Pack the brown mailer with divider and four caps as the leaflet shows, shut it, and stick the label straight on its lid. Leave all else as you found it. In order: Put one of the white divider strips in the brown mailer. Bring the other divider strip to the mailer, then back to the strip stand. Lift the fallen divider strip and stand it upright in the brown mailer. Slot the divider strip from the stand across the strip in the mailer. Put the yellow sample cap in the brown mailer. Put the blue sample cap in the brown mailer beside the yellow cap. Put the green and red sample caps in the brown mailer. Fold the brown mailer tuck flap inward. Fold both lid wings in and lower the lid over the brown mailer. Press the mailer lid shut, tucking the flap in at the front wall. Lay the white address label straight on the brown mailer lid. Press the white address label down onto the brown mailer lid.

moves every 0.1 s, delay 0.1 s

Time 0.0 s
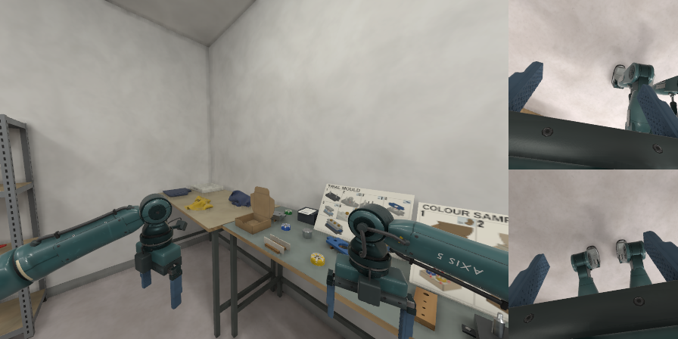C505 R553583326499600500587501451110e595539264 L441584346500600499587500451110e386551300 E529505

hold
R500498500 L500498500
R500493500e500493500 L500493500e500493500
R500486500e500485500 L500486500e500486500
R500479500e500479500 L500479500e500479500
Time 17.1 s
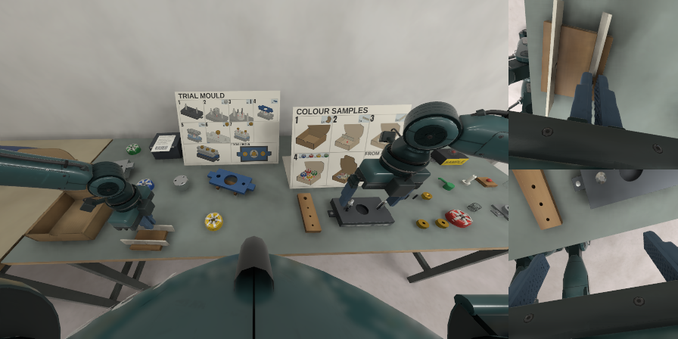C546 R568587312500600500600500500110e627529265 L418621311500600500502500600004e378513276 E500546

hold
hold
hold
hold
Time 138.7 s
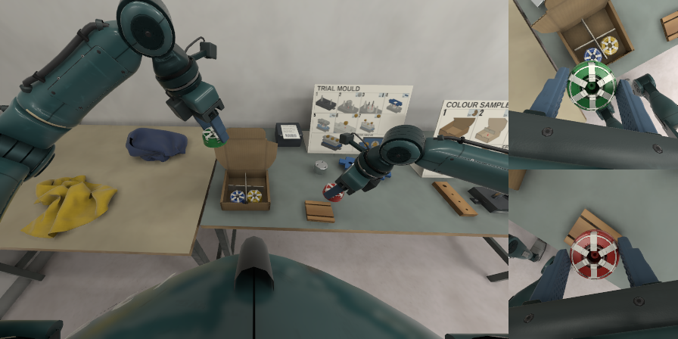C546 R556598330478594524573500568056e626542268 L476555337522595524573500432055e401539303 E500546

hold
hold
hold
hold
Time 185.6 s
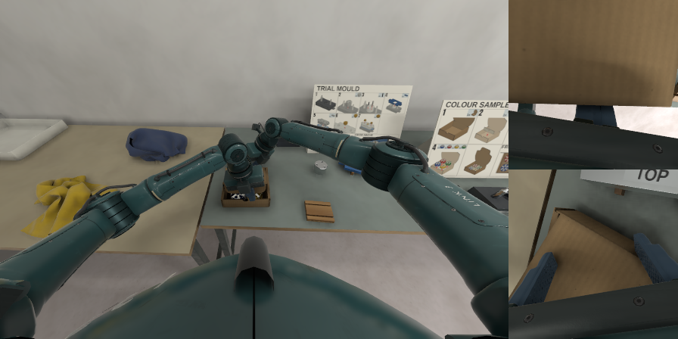C546 R487614368449586504571539559090e566555311 L497617333521598499598479500000e421579297 E500546

R500514498
R500515498
R500516498
R500516498
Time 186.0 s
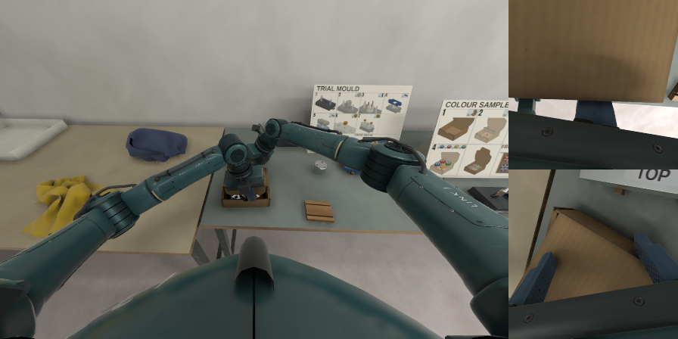C546 R487615368448585504570540560091e565556311 L497617333521598499598479500000e421579298 E500546

R500517498 L499500502
R500518498 L499500501
R500519498
R500519498 L500499502
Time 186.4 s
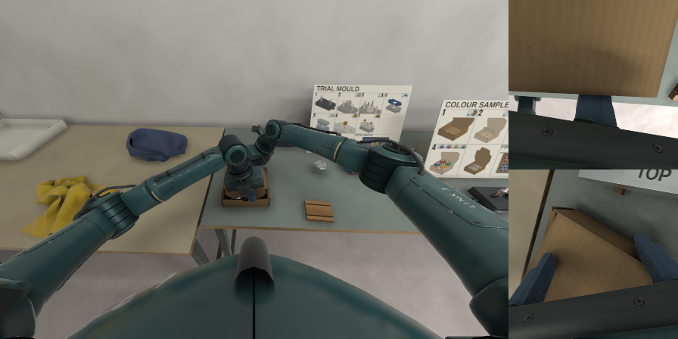C546 R487616368448585504569540560091e565557311 L497617333521598499598479500000e421579297 E500546

hold
L500498502
L499495497
L499493490
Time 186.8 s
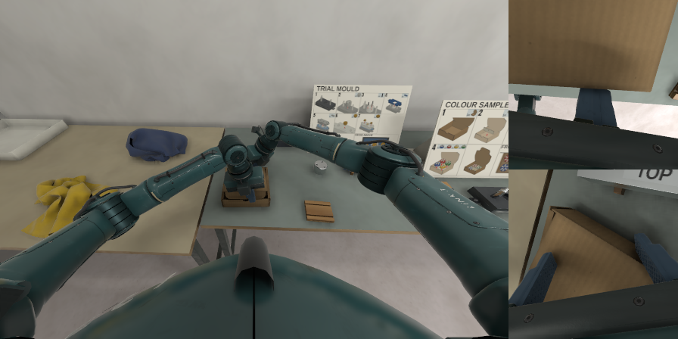C546 R487617368448585504569540561091e564557311 L497617332521598499598479500000e421579297 E500546

L500491484
L500491481
L500494488
hold
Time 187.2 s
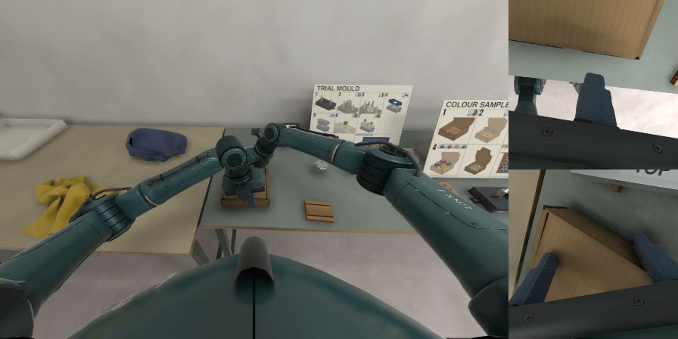C546 R487619368449586504570539560090e564558310 L497613325521598500598479500000e419579296 E500546

L500501500
hold
R501506499
R501507499
R500509499e498499500 L500500500
R500511499
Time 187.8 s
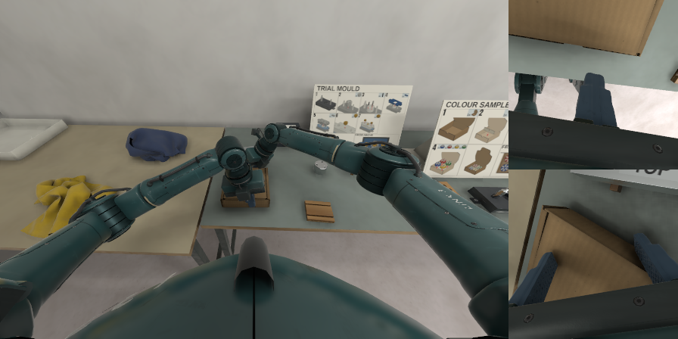C546 R487619368449586504570539560090e564558310 L497613325521598500598479500000e419580296 E500546

R500512499
R500500500500500500500
R500498500500500499500
hold
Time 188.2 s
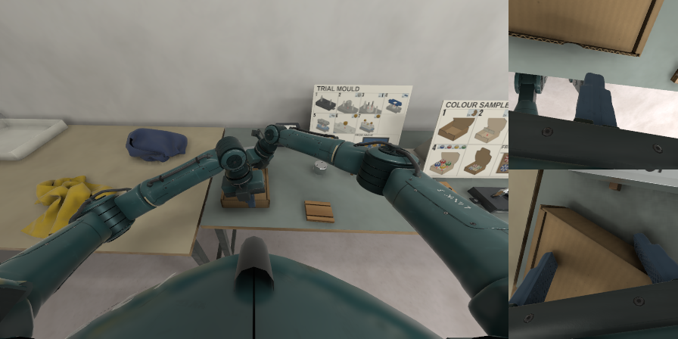C546 R487620368449586503570539560089e564558310 L497613325521598499598479500000e419580296 E500546

L500499500
hold
R500500500
R500497500 L495499499
R501485501 L475494497
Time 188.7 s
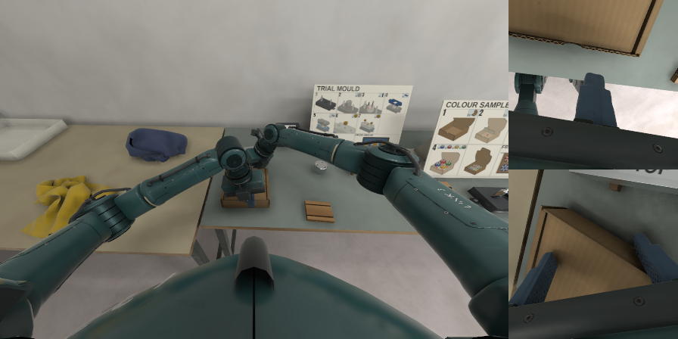C546 R487620368450587504571538560089e564557310 L497613325521598499598479500000e419580296 E500546

R501473503500501500500 L455489495
R502472505500503501500 L446487493
R504479506500505502496 L446487492
R506488506501510505500 L446487493
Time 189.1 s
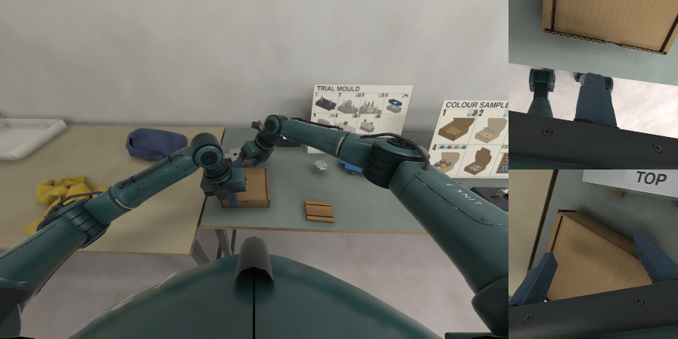C546 R487611369450586505571539558089e566553311 L482609323522598500598478500000e405578290 E500546

R505493506501515508496 L445487493
R505497506501517510500e524501494 L445487493
R506498506501517510496e522501494 L446487493
R508498506501517509500 L445487493
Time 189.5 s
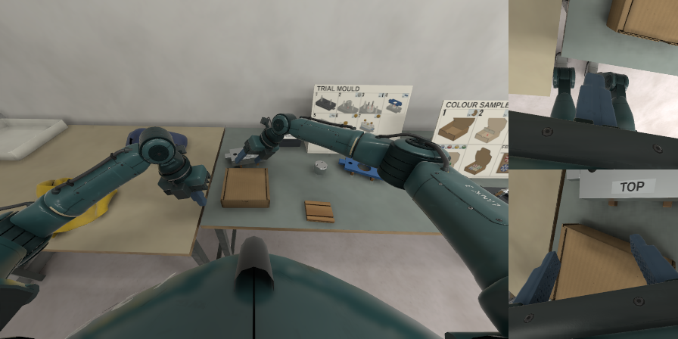C546 R490607371443581516577545544082e574553310 L458603320522598500598478500000e387571279 E500546

R508499507501517509496 L450488493500500501500
R508499507502517509500 L470492496
R509499507502517509497
R510499507501517510500 L500500501
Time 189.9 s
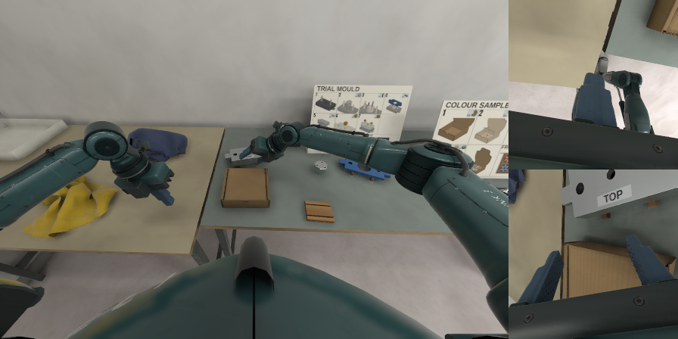C546 R493607375439572533579555526074e582554307 L439599317522598500598478500000e375562266 E500546

R509499507501516510496
R509498507501516509500
R509498507501517509496
R510498508502518509500
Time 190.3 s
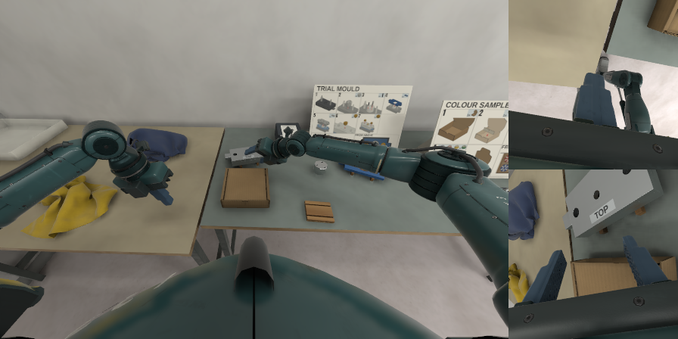C546 R497606377439563548575566508067e588556304 L439598317521598499598479500000e375562266 E500546

R510499507502517509497
R510499507501517509500
R510499507501517509496
R510498507502517509500
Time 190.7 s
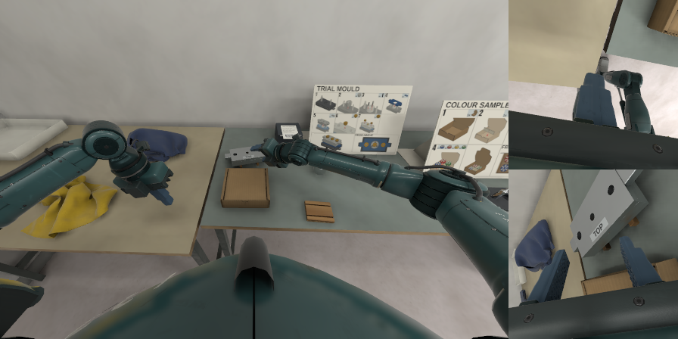C546 R501605380446554564565575491060e590565299 L439598317521598499598479500000e375562266 E500546

R510498507502517509496
R511499507502518509500
R511499507502518509497e491523487
R511498506502517509500e490520489
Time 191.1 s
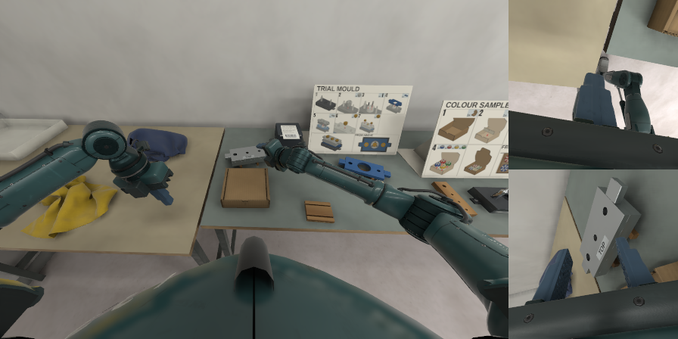C546 R505605383455548576552583479052e588578293 L439598317521598500598479500000e375562267 E500546

R512498507502517509496
R511499506501517509500
R511499506501517509496
R512499505502517509500
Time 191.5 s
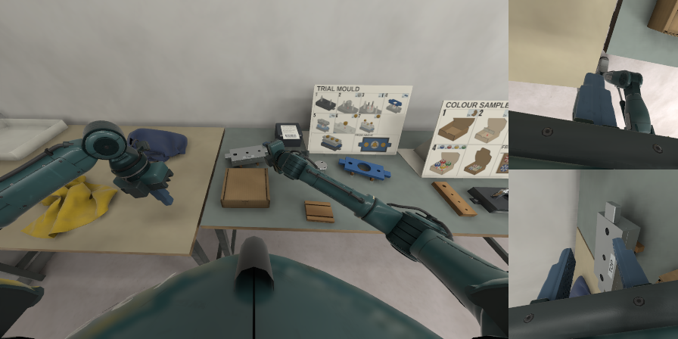C546 R511604386470541586534589470045e583586288 L439599317521598499598479500000e375562266 E500546

R512499505502517509497
R511499505502517509500e483512495
R513499506502516508500e485508497
R523499511501512506500
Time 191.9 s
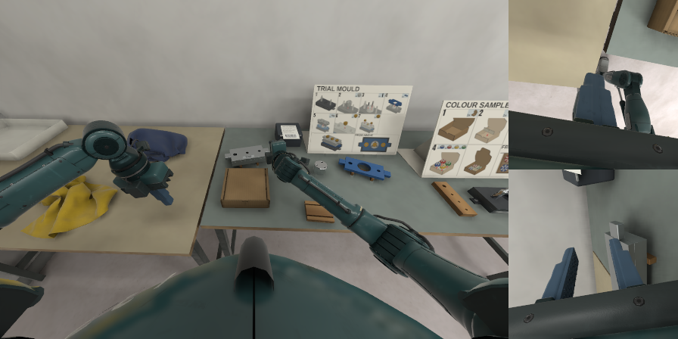C546 R516604388490536593510593465038e575593284 L439598317521598500598479500000e375562267 E500546

R533500516500507504500 L500500500
R543500520500503502500
R549500523e524488503
R550500524e525485505
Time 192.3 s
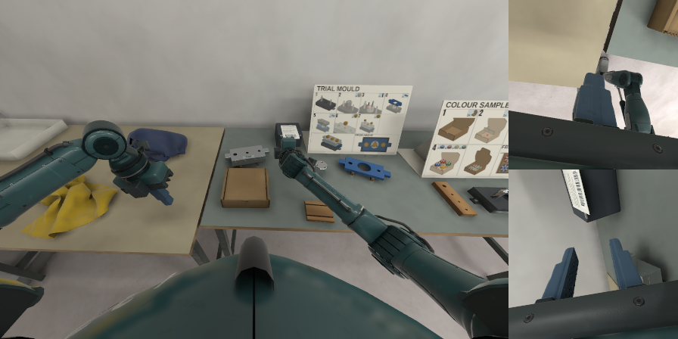C546 R530604395499535594500594465038e577592284 L439598317521598500598479500000e375562266 E500546

R546500522e521485505
R527500512e512491503
hold
R499500500
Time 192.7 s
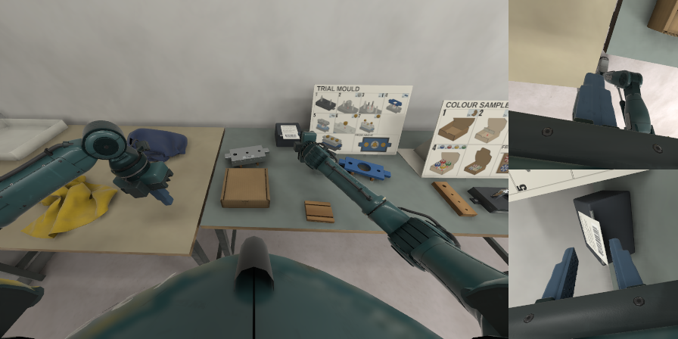C546 R547604403499535594500594465038e585587286 L439598317521598500598479500000e375562266 E500546

hold
R498500502
R491502507500501500500
R485504513501501499500
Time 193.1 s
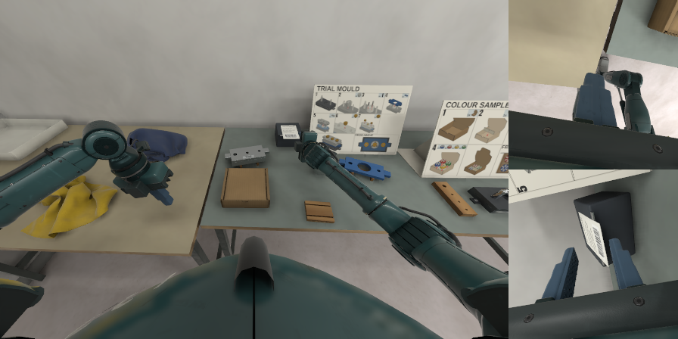C546 R547604403499535594500594465038e585587286 L439599317521598499598479500000e375562266 E500546

R483505515501501499500
R487505515
R492504514
R498504514
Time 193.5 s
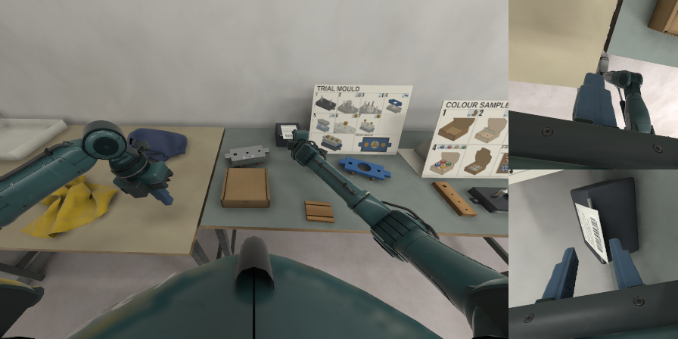C546 R541606409500534594500594466038e576587291 L439599317521598500598479500000e375562266 E500546

R500505513
R500504512
R500503507
hold
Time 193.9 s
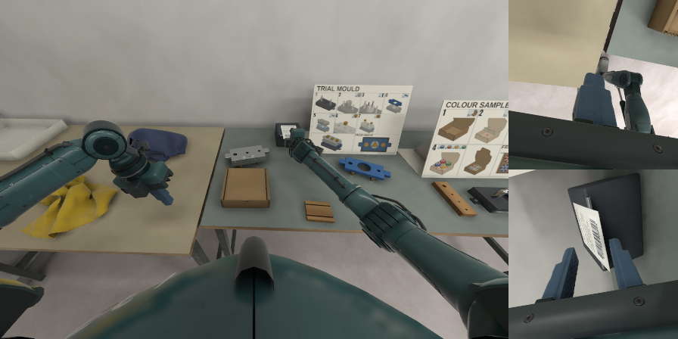C546 R540608414500534594500594466038e571584294 L439598317521598500598479500000e375562266 E500546

hold
R501500500500501500494
hold
R500500500500500500494
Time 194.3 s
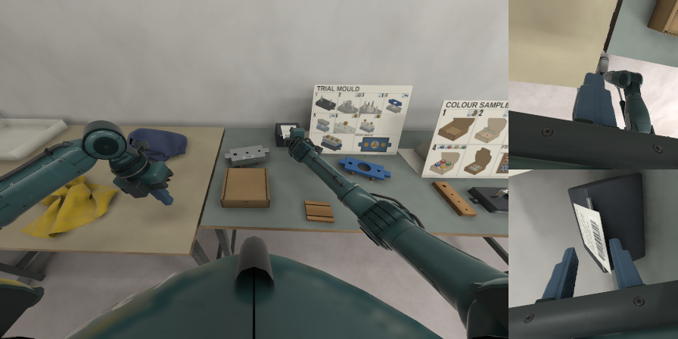C546 R540608415501534594500594466034e570584295 L439598317521598500598479500000e375562266 E500546

R500500500500500500494
R500500500500500500494
R500500500500500500494
R500500500500500500494
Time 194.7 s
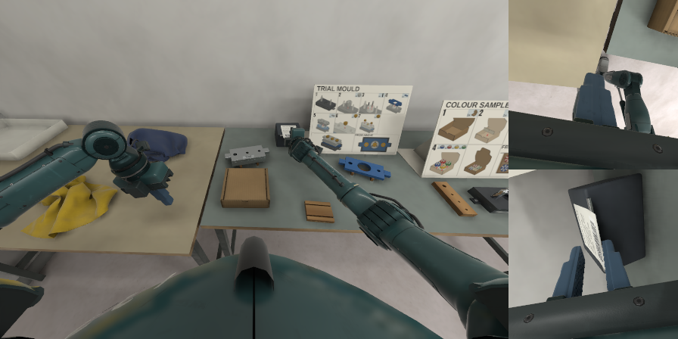C546 R540608415501534594500594466022e570584295 L439598317521598500598479500000e375562266 E500546

R500500500500500500494
R500500500500500500494
R500500500500500500495
R500500500500500500497
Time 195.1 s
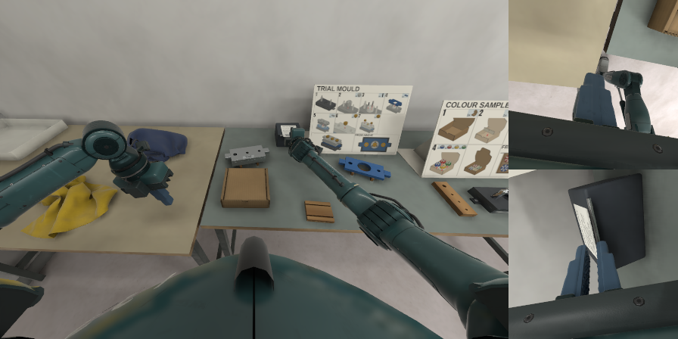C546 R540608415501534594500594466010e570584295 L439599317521598499598479500000e375562266 E500546

R500500500500500500497
hold
hold
hold
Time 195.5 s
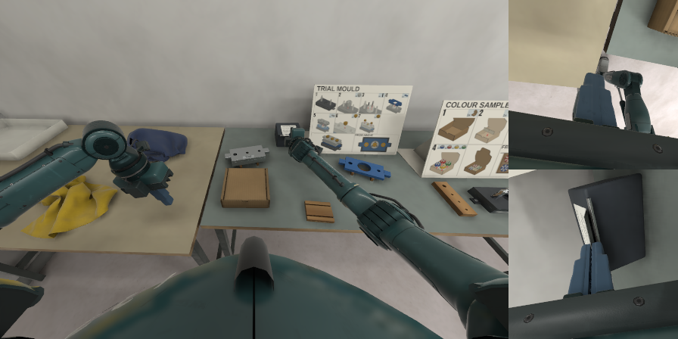C546 R540608415501534594500594466000e570584295 L439598317521598500598479500000e375562267 E500546

hold
hold
hold
hold
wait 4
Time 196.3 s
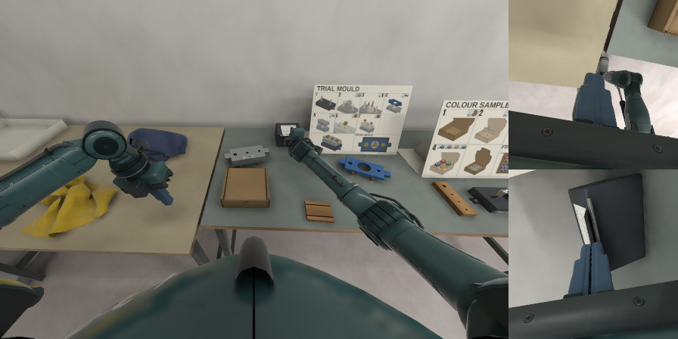C546 R540608415501534594500594466000e570584295 L439599317521598500598479500000e375562266 E500546

hold
hold
hold
hold
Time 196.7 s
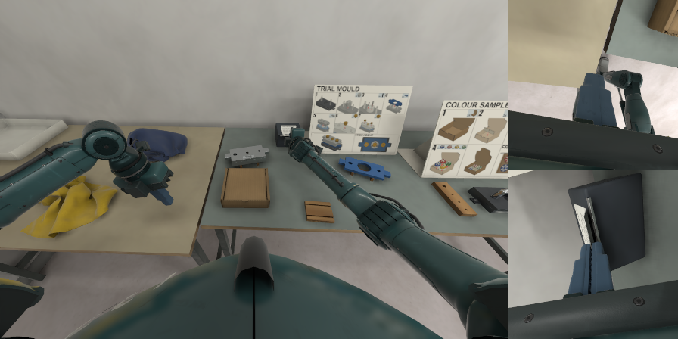C546 R540608415501534594500594466000e570584295 L439599317521598500598479500000e375562266 E500546

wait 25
R500491497e508497501 L501500502503507500500
R500482494 L502500504505514500500
R500476489 L502500504506516500500
R500475484 L502500504507516500500
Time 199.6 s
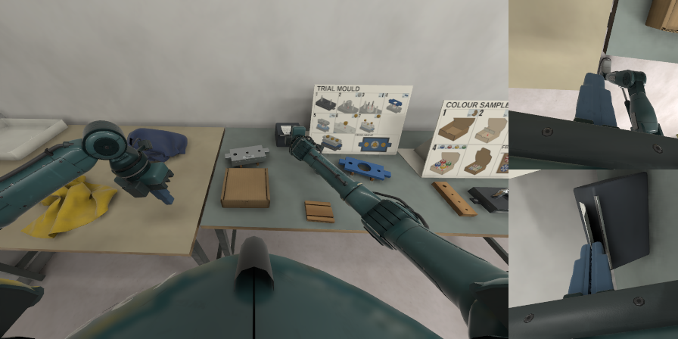C546 R540604414501534594500594466000e573583295 L440598318521598501597479489000e375562267 E500546

R499474476 L502500504507517500500
R498476468e523504486 L503500504506517500500
R496485459e523508481 L503500504506516500500
R494495453e520513476 L503500504507516499500
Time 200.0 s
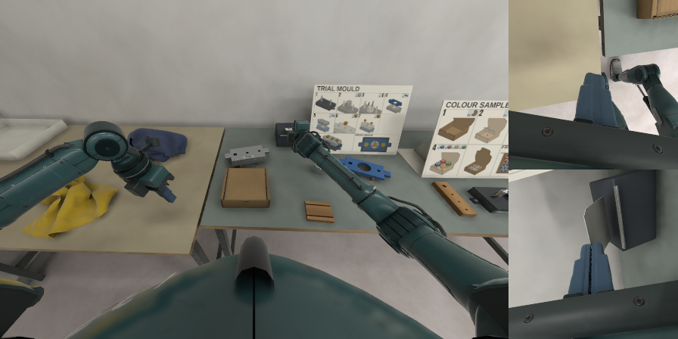C546 R540593404501534594500594466000e581585290 L441599320522597505591481464000e375562267 E500546

R492502448e516516472 L502500504507516499500
R492505447e514516471 L502500504506516500500
R492508446e512516469 L503500504506516500500
R491508447e509514470 L503500504507516500500
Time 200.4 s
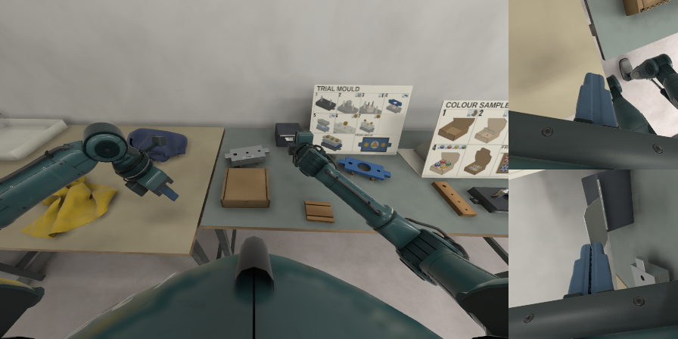C546 R538592386501534594500594466000e589591279 L441599321525597509582484444000e375562266 E500546

R487507450e504513473 L503500504507516500500
R482506454e498513478 L503500504506516500500
R474505461e487515485 L503500505506516500500
R466503469e477516493 L503500504507516500500
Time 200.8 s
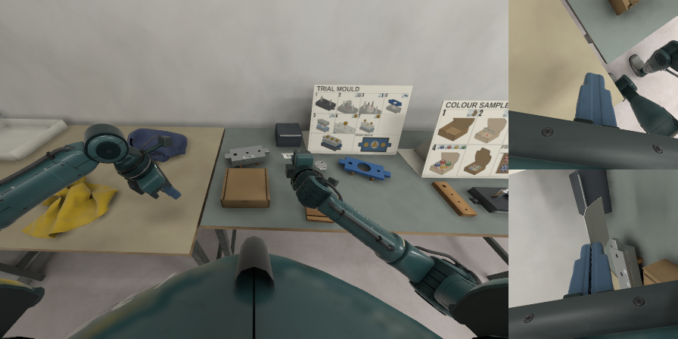C546 R532596361501534594500594466000e591596267 L443599323528595512563491423000e375562266 E500546

R457502478e466515501 L503500504507516500500
R450502483e458514505 L502500504506515500500
R448501487e454511507 L501500502504509500500
R446500488e452509507 L501500500501504500500
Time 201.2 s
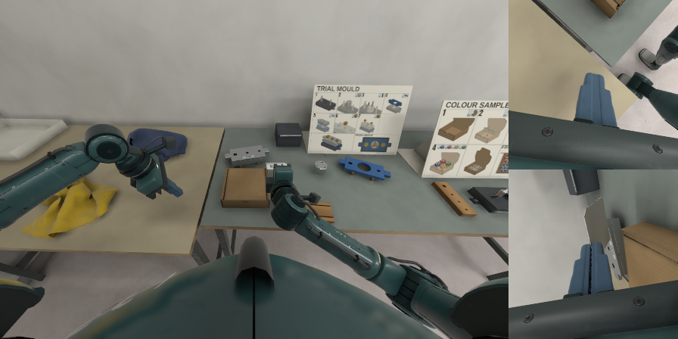C546 R518597351501534594500594466000e578603267 L444599325530594514546498411000e374562266 E500546

R447499488e453505506
R451499489e456502504
R468499493e472501502
R488500497e490500501
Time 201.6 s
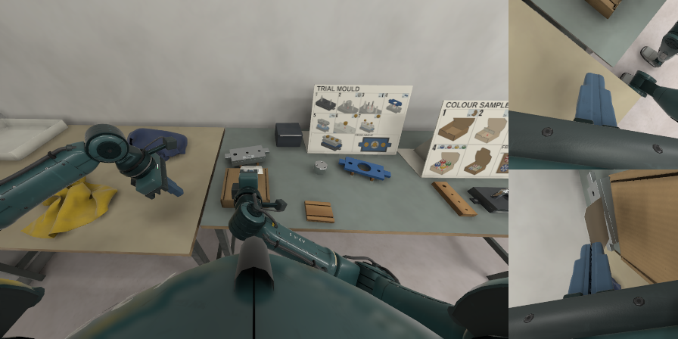C546 R492597346501534594500594466000e558605269 L444599325531594514540500409000e375562266 E500546

hold
hold
hold
hold
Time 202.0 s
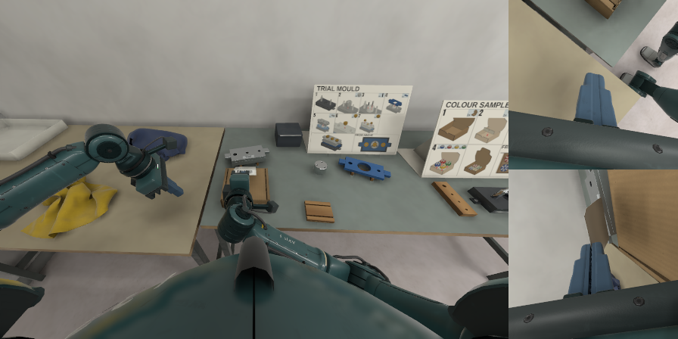C546 R489597345501534594500594466000e555605269 L444598325531594514541500409000e375562266 E500546

R502510501500499501500
R503518501 L502501502
R503520500 L515503513
R502516498 L530505525
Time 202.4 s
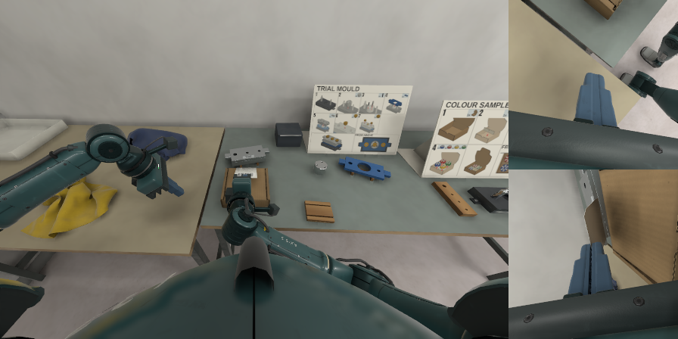C546 R490601345500534594500594466000e557606268 L445599326531594514541500409000e375562266 E500546

R502513497 L537506531500499500500
R501510496 L537506530
R500510495e503501497 L538506530
R500511495 L538506531
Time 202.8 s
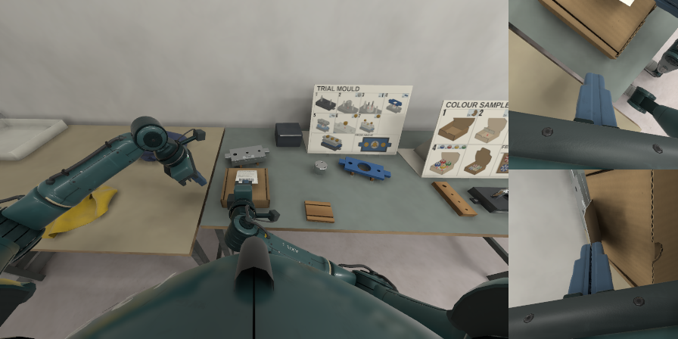C546 R491607344500534594500594466000e559607265 L461601339531594514541500409000e388569281 E500546

R500511496 L538505531
R500511496499500501500e499504490 L537505531
R500511497e497505487 L537506531501499499500
R500510498500500500500e497504488 L538506531
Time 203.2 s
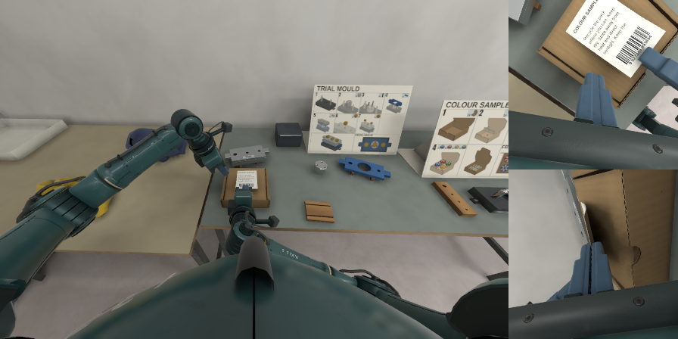C546 R491611342500535594499594465000e559608263 L477604352531594514541500409000e404571294 E500546

R500506499 L537506531
L534505529
L522504518
hold
